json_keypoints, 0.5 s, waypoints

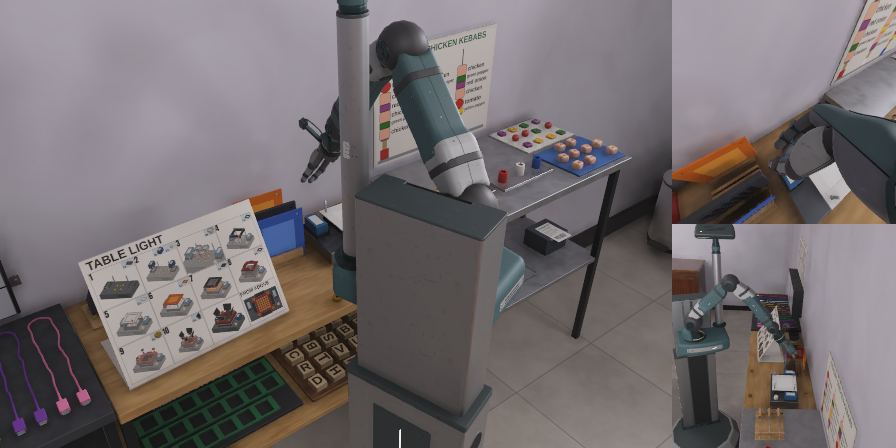R 267 573 223, -40 46 -79, 91 26 -31, 14, tips 15 32 124, 21 61 125, 4 61 125. Base. Camera -871 -412 1033, 66 52 -54, 60 -80 -3
{"arm": {"points": [315.7, 518.0, 317.8, 251.6, 568.7, 228.3, 283.0, 577.8, 217.6], "thumb": [15.1, 32.0, 124.2], "index": [21.0, 61.1, 125.5], "middle": [4.1, 61.5, 125.2]}, "base": [0.0, 0.0, 0.000]}

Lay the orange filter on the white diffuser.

{"arm": {"points": [259.0, 626.6, 338.3, 220.9, 632.9, 223.5, 241.7, 659.8, 223.0], "thumb": [14.9, 31.9, 124.1], "index": [21.1, 60.8, 125.3], "middle": [4.4, 61.3, 124.7]}}
